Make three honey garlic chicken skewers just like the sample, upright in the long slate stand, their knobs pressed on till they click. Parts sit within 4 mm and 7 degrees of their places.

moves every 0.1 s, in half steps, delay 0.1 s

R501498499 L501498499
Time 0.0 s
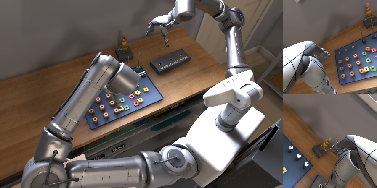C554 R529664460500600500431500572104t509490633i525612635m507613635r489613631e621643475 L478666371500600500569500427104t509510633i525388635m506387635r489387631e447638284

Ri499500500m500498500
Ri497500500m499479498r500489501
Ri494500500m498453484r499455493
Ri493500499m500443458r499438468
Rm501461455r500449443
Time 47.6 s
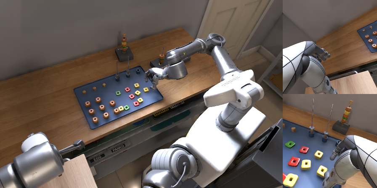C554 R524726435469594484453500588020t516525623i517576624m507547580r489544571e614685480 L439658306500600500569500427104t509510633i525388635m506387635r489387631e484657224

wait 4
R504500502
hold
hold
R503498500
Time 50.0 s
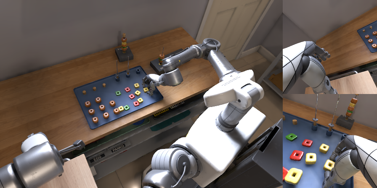C554 R521736433470594484454500589016t516527623i517574624m507547580r489544571e610692478 L438658306500600500569500427104t509510633i525388635m506387635r489387631e484657224

Rt501505500i500495500
Rt500502499i500498499
Rt500504498i500496498m500500498r500500498
Rm500500496r500500497
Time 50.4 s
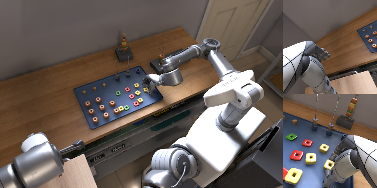C554 R521736433470594484454500589011t516531622i518571624m507547580r489544571e610692478 L438658306500600500569500427104t509510633i525388635m506387635r489387631e484657224

R503496500t500505499i501495498r500500497
R503478500t500504499m500500497r500500497
R503454500m500500497r500500497
R507436510500498500500
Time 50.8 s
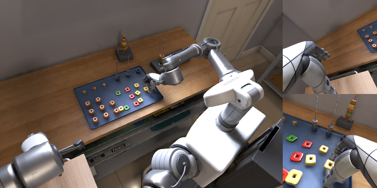C554 R521733433470594484454500589011t517531622i518570623m507547575r489544567e610691479 L438658306500600500569500427104t509510633i525388635m506387635r489387631e484657224

R513428523500496500500t500504499m500501497r500501498
R522422539500494500500
R527420554500494500500
R532420565500492500500
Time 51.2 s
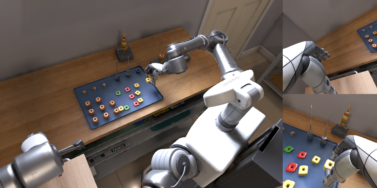C554 R524718439471594484451500587011t517531622i518570623m507548572r489545564e616680480 L438658306500600500569500427104t509510633i525388635m506387635r489387631e484657224

R537422571500492500500
R540426577499490501500
R540430580499490501500
R542434583500490500500
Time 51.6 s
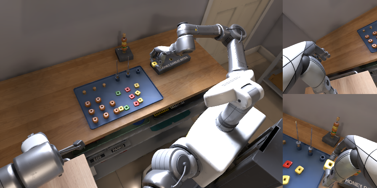C554 R531701455472594481445500584011t517531622i518570623m507548572r489545564e636669479 L439658306500600500569500427104t509510633i525388635m506387635r489387631e484657224

R544442587500490500500
R545456589500490500500
R544470587500490500500
R537484574501492501500
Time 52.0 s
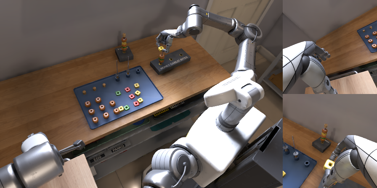C554 R540690474474594479439501579011t517531622i518570623m507548572r489545564e652663474 L439658306500600500569500427104t509510633i525388635m506387635r489387631e484657224

R530496557501494501500
R520502534501496501500
R510502518500498500500
hold
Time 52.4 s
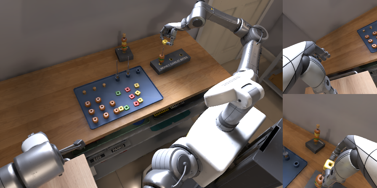C554 R545689485474594478436500577011t517531622i518570623m507548572r489545564e659663471 L439658306500600500569500427104t509510633i525388635m506387635r489387631e484657224

R503500500
hold
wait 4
R500498497
hold
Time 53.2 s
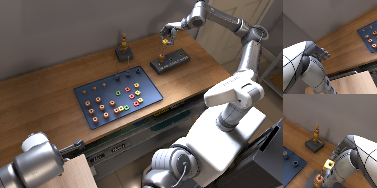C554 R545689485474594478436500577011t517531622i518570623m507548572r489545564e659663471 L439658306500600500569500427104t509510633i525388635m506387635r489387631e484657224

hold
hold
R498508486
R493516474
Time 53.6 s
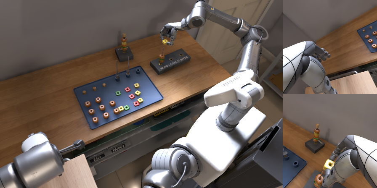C554 R545689485474594478436500577011t517531622i518570623m507548572r489545564e659663471 L439658306500600500569500427104t509510633i525388635m506387635r489387631e484657224

R494518481
R499516493
R501520499
R503526500
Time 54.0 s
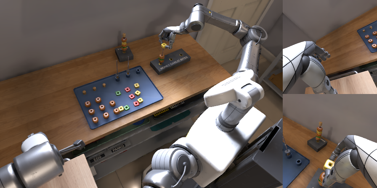C554 R544694482474594478436500577011t517531622i518570623m507548572r489545564e659664471 L439658306500600500569500427104t509510633i525388635m506387635r489387631e484657224

R503536500
R501546499t500504500r500500499
R501550499t500504500
R501548499t500504499
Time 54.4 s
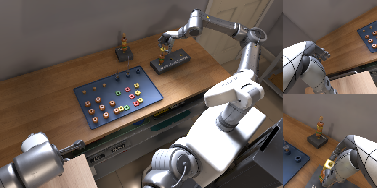C554 R544703482474594478436500577011t516531622i518570623m507548572r489545564e660667471 L439658306500600500569500427104t509510633i525388635m506387635r489387631e484657224

R504536499t500504499
R504520499t500504499
R501506499t500504499
Rt500504499
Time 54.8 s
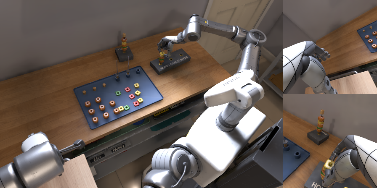C554 R544709482474594478436500577011t516531622i518570623m507548572r489545563e661670471 L439658306500600500569500427104t509510633i525388635m506387635r489387631e484657224

Rt500504499
Rt500504499
R503498500t500503499i501497499
R503500500t500501500i500499500
Rt500499500i500501500
R501500499
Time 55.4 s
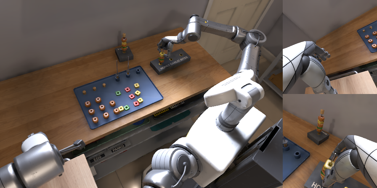C554 R544710482474594478436500577012t516531622i518570624m507548572r489545563e661670471 L439658306500600500569500427104t509510633i525388635m506387635r489387631e484657224

R501500499t500499500i500501500
Rt500499500
R501494499t499497500i499503500
R501476499t499494500i499506500m500500503r500499502
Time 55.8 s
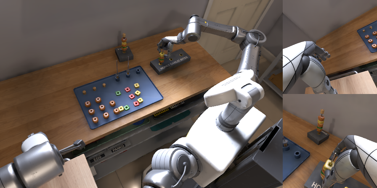C554 R544710482474594478436500577014t516529623i518572624m507548572r489545563e660670471 L439658306500600500569500427104t509510633i525388635m506387635r489387631e484657224

R501452499t499495500i499505500m500499505r500499505
R496426493500498500500m500499506r500499506
R485414481m500500505r500500505
R461436454500496500500r500500503
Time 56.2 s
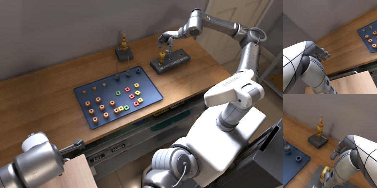C554 R543698481474594478435500576022t515524623i517577624m507547577r489544569e659667471 L439658306500600500569500427104t509510633i525388635m506387635r489387631e484657224

R438468432500494500500
R426494421500492500500m500500501
R425508420500492500500
R426516418501494501500
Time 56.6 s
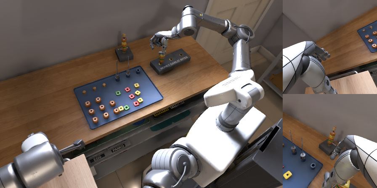C554 R530693466476594477432501573022t515524623i517577624m507547580r489544571e645667477 L438658306500600500569500428104t509510633i525388635m506387635r489387631e484657224

R425520420501494501500
R423522424499492501500
R420524429499492501500
R420528432500494500500
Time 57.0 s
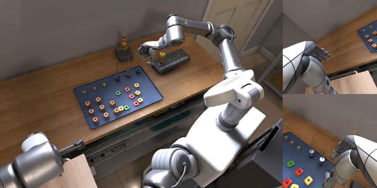C554 R510698448477594475428501569022t515524623i517577624m507547580r489544571e617672480 L438658306500600500569500428104t509510633i525388635m506387635r489387631e484657224

R420532435501494501500
R420534438500494503500
R418536442500492503500
R415540445501492501500
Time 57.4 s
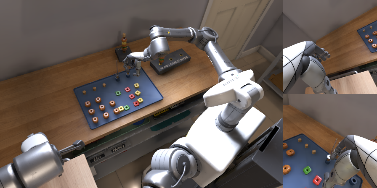C554 R495705435478594474425500566022t515524623i517577624m507547580r489544571e600675479 L438658306500600500569500428104t509510633i525388635m506387635r489387631e484657224

R415542447500494500500
R416544452499494501500
R416546455500494503500
R419546458500494503500
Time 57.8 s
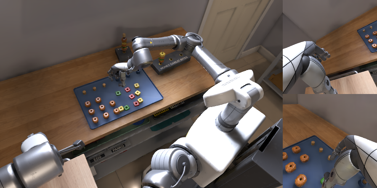C554 R476714424480594473421501562022t515524623i517577624m507547580r489544571e580680472 L438658306500600500569500428104t509510633i525388635m506387635r489387631e484657224

R423542462500496503500
R436536468500496503500
R452526476
R472516487
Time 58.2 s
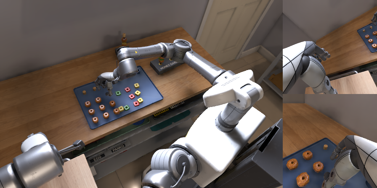C554 R460723415481594472419501559022t515524623i517577624m507547580r489544571e565685463 L438658306500600500569500428104t509510633i525388635m506387635r489387631e484657224

R486506494501500501500
R496502498
hold
hold
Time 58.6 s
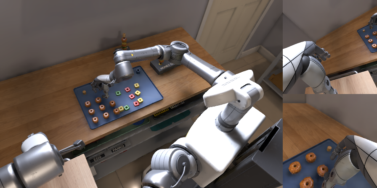C554 R457725414481594473419500559022t515524623i517577624m507547580r489544571e561685460 L439658306500600500569500427104t509510633i525388635m506387635r489387631e484657224

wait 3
R504496502
hold
hold
R503498500
hold
R501502499
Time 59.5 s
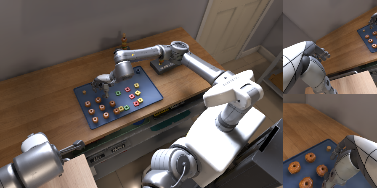C554 R457725414480594473419500559022t515524623i517577624m507547580r489544571e561686461 L438658306500600500569500427104t509510633i525388635m506387635r489387631e484657224

R499516496499504501500
R495532491499508501500
R492540488
R492538488501504501500e485530484
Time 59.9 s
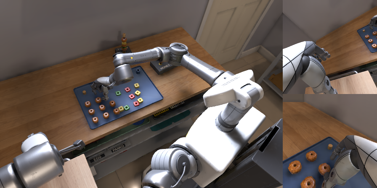C554 R456730413479594472421500561022t515524623i517577624m507547580r489544571e560688459 L438658306500600500569500428104t509510633i525388635m506387635r489387631e484657224

R495528491
R500514494
R503502497500500500500
hold
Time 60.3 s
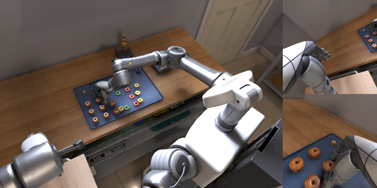C554 R454735411478594473422500562022t515524623i517577624m507547580r489544571e559692457 L438658306500600500569500427104t509510633i525388635m506387635r489387631e484657224

hold
Rt500502500i500498500
Rt501506500i501495500
Ri501495500
Rt501505500i501495500
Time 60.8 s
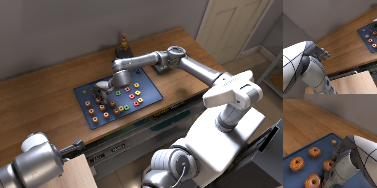C554 R454735411479594473422500562017t516527623i518574624m507547580r489544571e559692457 L438658306500600500569500428104t509510633i525388635m506387635r489387631e484657224

Rt500501499i500498499
Rt500504498i500496498m500500498r500500498
R501496499m500500496r500500497
R503478500r500500497
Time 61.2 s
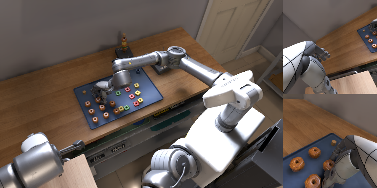C554 R454735411479594473422500562015t516529622i518572623m507547579r489544570e559692457 L438658306500600500569500428104t509510633i525388635m506387635r489387631e484657224

R504458502t500504500m500500497r500500497
R515442508t500504500m500500497r500500497
R529436517500502500500m500500497r500501497
R549438531
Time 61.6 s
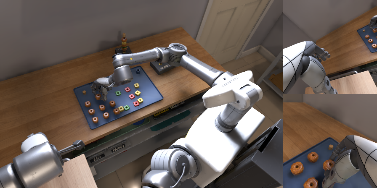C554 R456726412478594473422500563014t516529622i518572623m507547574r489544566e559688459 L438658306500600500569500427104t509510633i525388635m506387635r489387631e484657224

R569446540500504500500
R580452547500504500500e566482543
R585456550499504499500i501496499m500500499r500501499
R586458554499504499500
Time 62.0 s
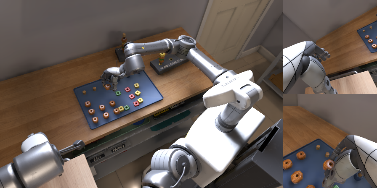C554 R470715421477594474424499565014t516530622i518572623m507547573r489545564e570681467 L439658306500600500569500427104t509510633i525388635m506387635r489387631e484657224

R588460553499504499500
R587460551499504499500
R588458553499504499500
R588458553500504497500
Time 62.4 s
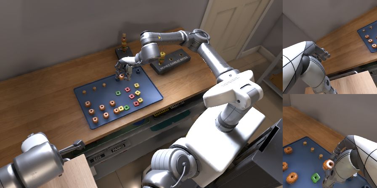C554 R488706433476594474426499567014t516530622i518572623m507547572r489546564e589677476 L438658306500600500569500427104t509510633i525388635m506387635r489387631e484657224

R586460554501504499500
R586464557500506500500
R586466560499506499500e599488508
R585468564499504499500
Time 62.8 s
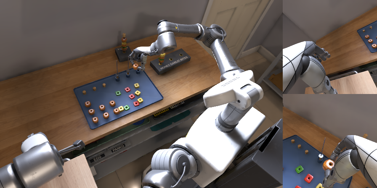C554 R506698445475594476429499570014t516530622i518572623m507547572r489546564e610671480 L438658306500600500569500427104t509510633i525388635m506387635r489387631e484657224

R583472568499504499500
R583474571499504499500
R580476574500504500500
R575480575500506500500
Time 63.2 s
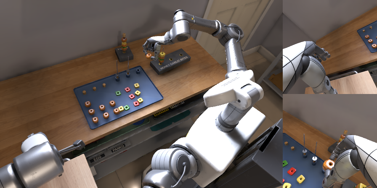C554 R524692460475594476431500572014t516530622i518572623m507547572r489546564e632668479 L439658306500600500569500427104t509510633i525388635m506387635r489387631e484657224

R574484576
R568490576500504497500
R563492573501504499500
R551494559500504500500
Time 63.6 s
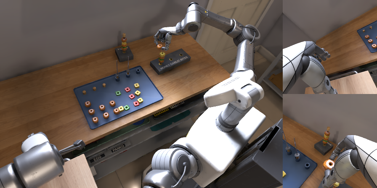C554 R538689476474594477433500575014t516530622i518572623m507547572r489546564e651665475 L439658306500600500569500427104t509510633i525388635m506387635r489387631e484657224

R537498544500504500500
R523498528
R513498515
hold
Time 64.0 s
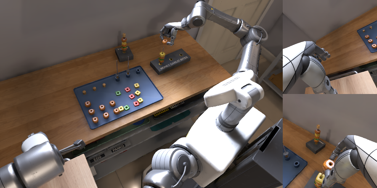C554 R545689485474594477435500576014t516530622i518572623m507547572r489546564e659664471 L439658306500600500569500428104t509510633i525388635m506387635r489387631e484657224

hold
R501498499
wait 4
R500500497
hold
hold
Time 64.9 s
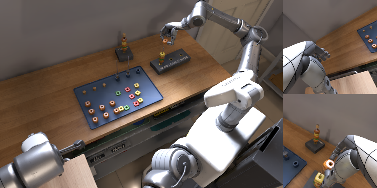C554 R545689485474594478435500576014t516530622i518572623m507547572r489546564e659664471 L439658306500600500569500427104t509510633i525388635m506387635r489387631e484657224

hold
R498504486
R493508474
R494512478
R499514493
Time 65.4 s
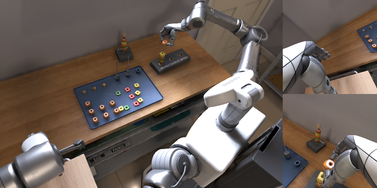C554 R544690483474594478435500576014t516530622i518572623m507547572r489546564e659664471 L439658306500600500569500428104t509510633i525388635m506387635r489387631e484657224

R501522499
R503526500
R503532500
R501536499
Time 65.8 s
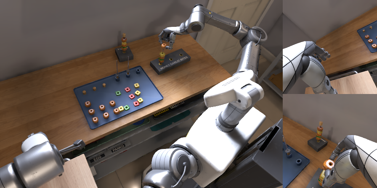C554 R544695482474594478435500576014t516530622i518572623m507547572r489546564e659666471 L439658306500600500569500427104t509510633i525388635m506387635r489387631e484657224

R501536499
R504532499
R501522499
R501512499
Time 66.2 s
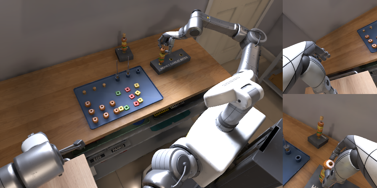C554 R544703482474594478435500576014t516530622i518572623m507547572r489546564e660669471 L439658306500600500569500427104t509510633i525388635m506387635r489387631e484657224

R501504499
hold
hold
R501500499i500498500
